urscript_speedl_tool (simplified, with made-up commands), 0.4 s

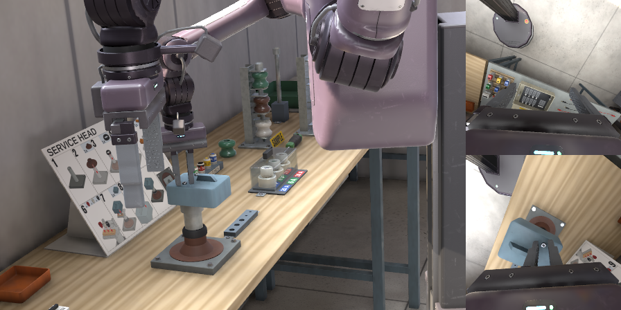R -153 563 1642, 0 100 0, -98 0 -17, 18. L -123 283 840, 0 100 0, -9 0 -100, 110. Base. Camera 1590, -2 30 95, 100 8 0

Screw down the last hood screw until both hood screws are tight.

right: speedl(in_tool([0.000, 0.000, 0.000, 0.00, 0.00, 0.00]), a=5)
right: rq_move(254)
left: speedl(in_tool([0.000, 0.000, 0.000, 0.00, 0.00, 0.00]), a=5)
left: rq_move(0)
set_base([0.000, 0.000, 0.000])
